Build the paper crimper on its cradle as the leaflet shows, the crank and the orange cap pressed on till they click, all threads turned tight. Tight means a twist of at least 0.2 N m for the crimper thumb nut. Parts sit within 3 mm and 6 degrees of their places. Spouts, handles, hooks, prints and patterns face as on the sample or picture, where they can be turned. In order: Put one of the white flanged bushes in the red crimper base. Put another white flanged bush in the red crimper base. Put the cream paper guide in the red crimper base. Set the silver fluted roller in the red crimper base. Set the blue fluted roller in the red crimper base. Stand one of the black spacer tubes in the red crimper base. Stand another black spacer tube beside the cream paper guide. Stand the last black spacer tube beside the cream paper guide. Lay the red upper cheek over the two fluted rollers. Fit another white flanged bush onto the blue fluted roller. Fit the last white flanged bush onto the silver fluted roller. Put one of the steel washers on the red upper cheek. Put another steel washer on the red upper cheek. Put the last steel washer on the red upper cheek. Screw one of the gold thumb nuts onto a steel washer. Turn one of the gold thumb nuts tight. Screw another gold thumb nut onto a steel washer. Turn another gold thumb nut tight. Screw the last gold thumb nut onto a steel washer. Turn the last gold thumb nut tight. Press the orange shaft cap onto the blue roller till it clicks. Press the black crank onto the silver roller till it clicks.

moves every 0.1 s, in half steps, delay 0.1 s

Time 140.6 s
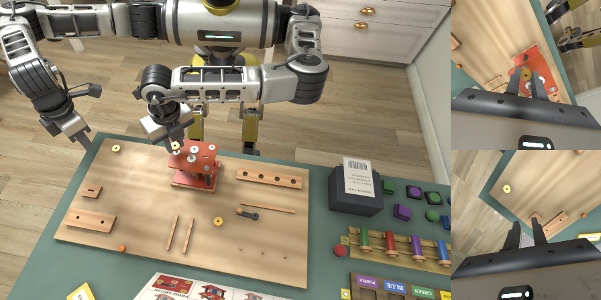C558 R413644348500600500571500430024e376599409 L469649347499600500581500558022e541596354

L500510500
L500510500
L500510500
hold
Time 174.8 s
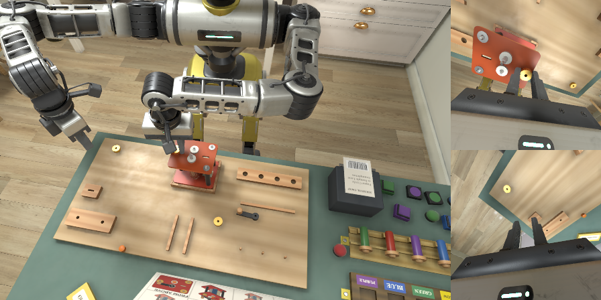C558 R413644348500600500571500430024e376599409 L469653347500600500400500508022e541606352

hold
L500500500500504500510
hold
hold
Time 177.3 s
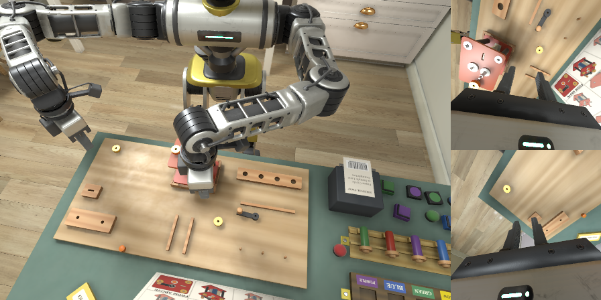C558 R413644348500600500571500430024e376600409 L490647317500600500507500400043e553603351

L523572465498468501500e507530496
L515578477500470500500e506534498
L509578487500472500500e501538498
L505572495500476500500e502532499
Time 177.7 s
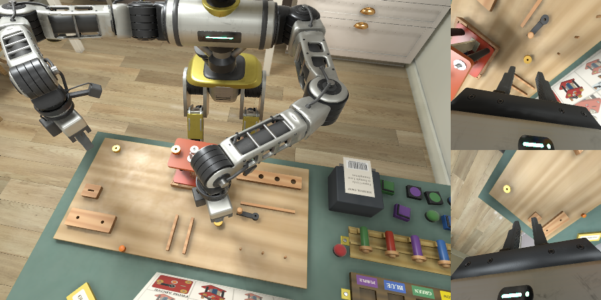C558 R413644348500600500571500430024e376599409 L496663309500600500531500405043e555611350

L501560498500482500500e498530501
L500532500
L500510500498498501500
L500502500
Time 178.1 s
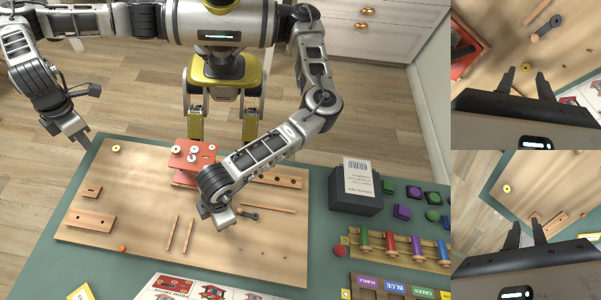C558 R413644348500600500571500430024e375599409 L496675308500600500543500410043e555617351

hold
L500502500500500500491
L500516500
L500532500
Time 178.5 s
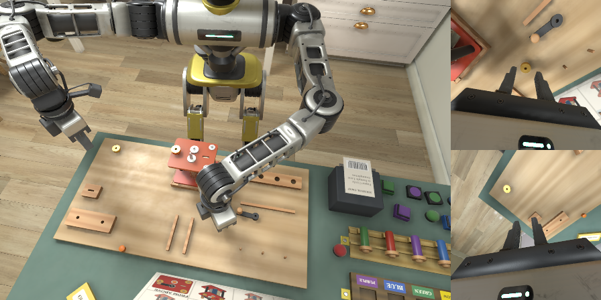C558 R413644348500600500571500430024e375599409 L496675308500600500543500410034e555617351

L500536500
L500528500
L501516502
L500506500
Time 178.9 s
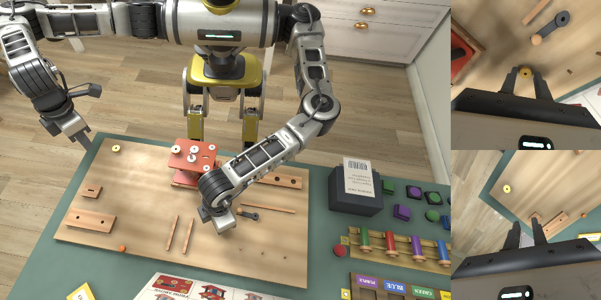C558 R413644348500600500571500430024e375599409 L497682308500600500543500410034e554620351

hold
L500500500500500500477
hold
hold
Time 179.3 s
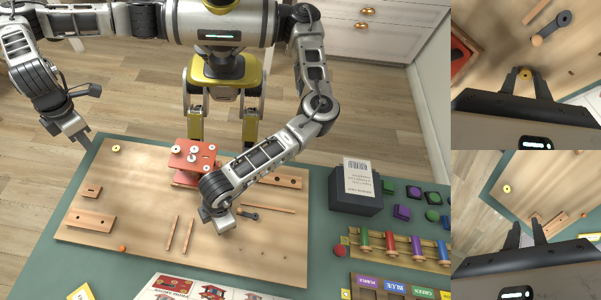C558 R413644348500600500571500430024e375599409 L496683308500600500543500410022e554621351

hold
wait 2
L500472500500494500500
L498442501500488500500
L498416507500478500500
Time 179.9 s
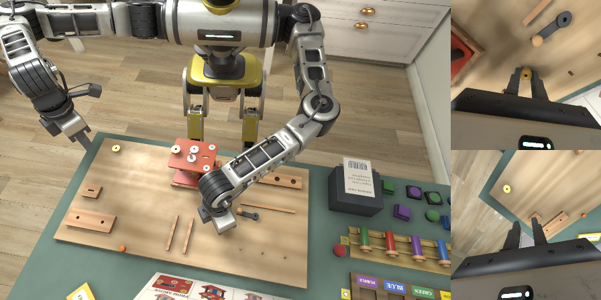C558 R413644348500600500571500430024e375599409 L497681308500600500545500410022e555620351

Re500502500 L497404518500470500500e508446498
L492400531500468500500
L488406547502466499500
L484418562502466499500
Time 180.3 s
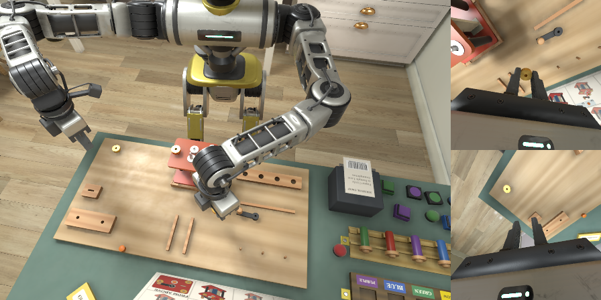C558 R413644348500600500571500430024e375599409 L495659313500600499563500423022e557608351

L481428574502468499500
L479436581500468500500e508462506
L480448578500468500500
L485482558502472499500
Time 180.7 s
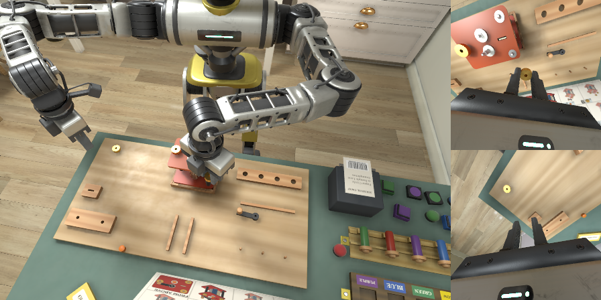C558 R413644348500600500571500430024e375599409 L492645327500600499578500438022e559602351

L490516532502480499500
L497522511502488499500
hold
hold
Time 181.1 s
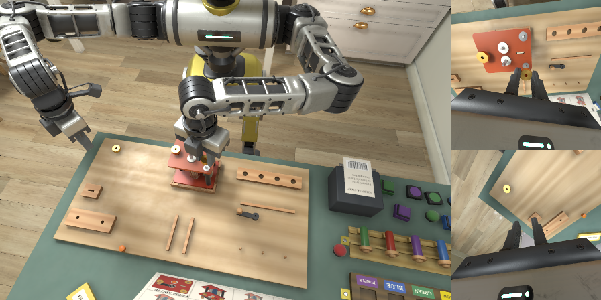C558 R413644348500600500571500430024e375599409 L490645335501600500587499451022e559601352

hold
L498510499
L498522501
L500526500
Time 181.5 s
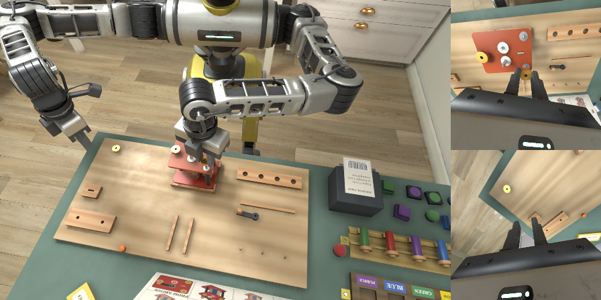C558 R413644348500600500571500430024e375599409 L489646335500600500587500451022e559601351

L502522499
L500516500
L500512500
L500510500
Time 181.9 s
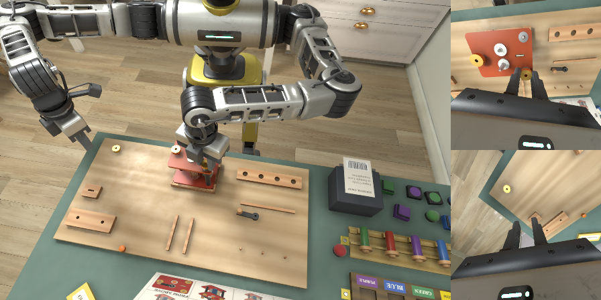C558 R413644348500600500571500430024e376599409 L489650335500600500587500451022e559604351

L500510500
hold
hold
L500502500500544500500
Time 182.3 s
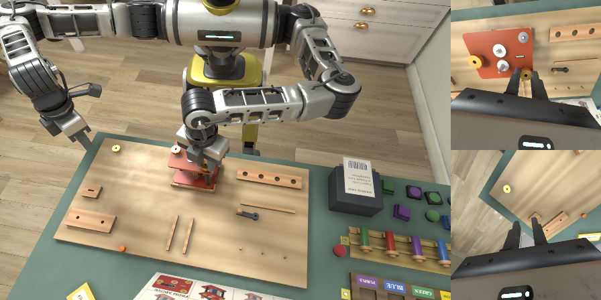C558 R413644348500600500571500430024e376599409 L489652335500600500587500451022e559605351

L500502500500586500500e500500500
L500502500500602500500
L500502500500604500500
L500502500500604500500
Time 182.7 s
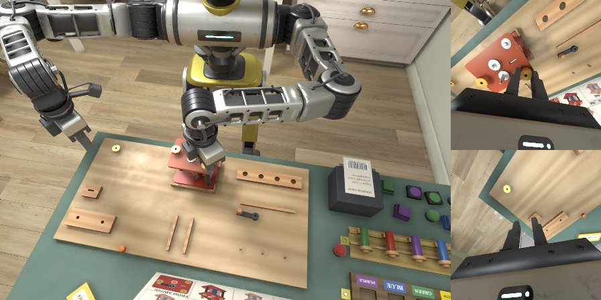C558 R413644348500600500571500430024e376599409 L489652335500600500537500407022e559605351

L500502500500604500500e500500500
L500502500500604500500
L500502500500604500500
L500502500500604500500
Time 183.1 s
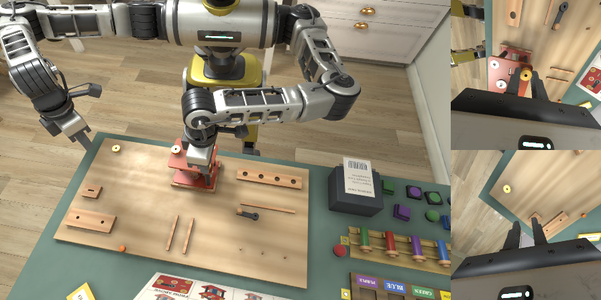C558 R413644348500600500571500430024e376600409 L489652335500600500471500404022e559606351

L500502500500606500500
L500502500500606500500e500500500
L500502500500604500500
L500502500500604500500
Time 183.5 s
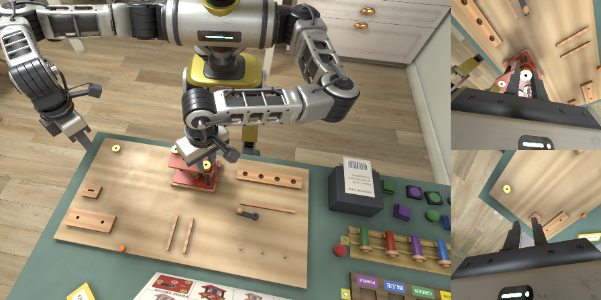C558 R413644348500600500571500430024e376600409 L489652335500600500413500451022e559607351

L500502500500604500500
L500502500500604500500
L500502500500604500500e500498500
L500502500500604500500
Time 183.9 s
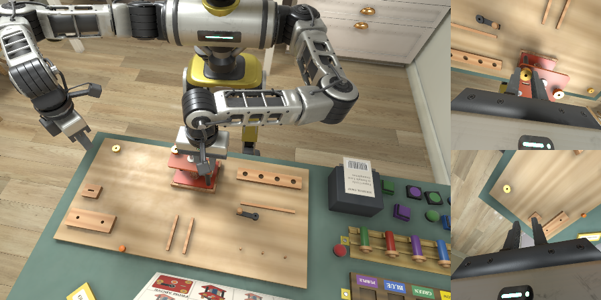C558 R413644348500600500571500430024e376600409 L489652335500600500403500525022e559608351

L500502500500604500500
L500502500500604500500
L500502500500598500500
L500502500500562500500
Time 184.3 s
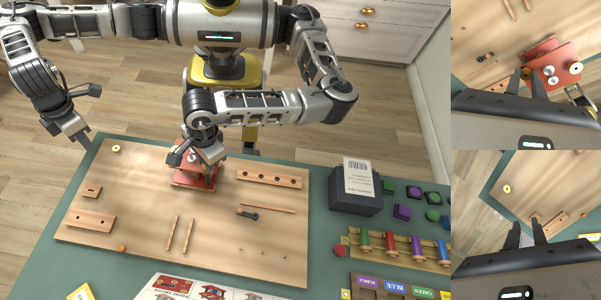C558 R413644348500600500571500430024e376600409 L489652335500600500447500585022e559609351

L500502500500524500500
hold
hold
L500502500500498500510
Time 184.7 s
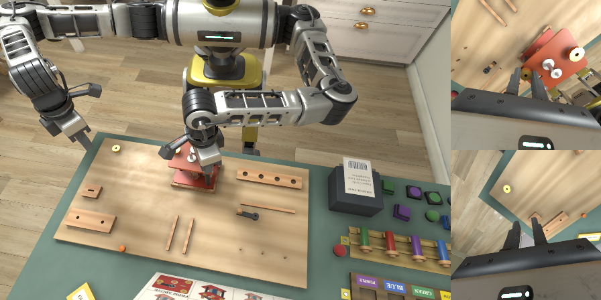C558 R413644348500600500571500430024e376600409 L489652335500600500465500594022e559609351

L500502500500498500509
hold
hold
L500500500500492500500
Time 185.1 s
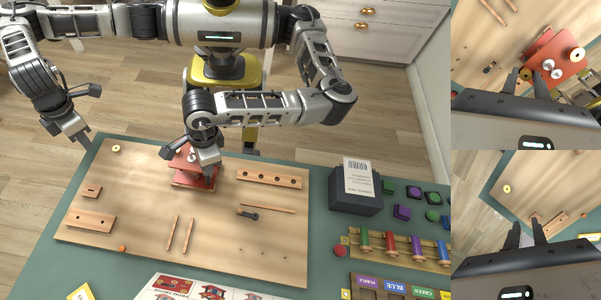C558 R413644348500600500571500430024e376600409 L489652335500600500464500593031e559609351

L500500500500456500500e500492500
L500500500500418500500
L500500500500398500500
L500500500500394500500
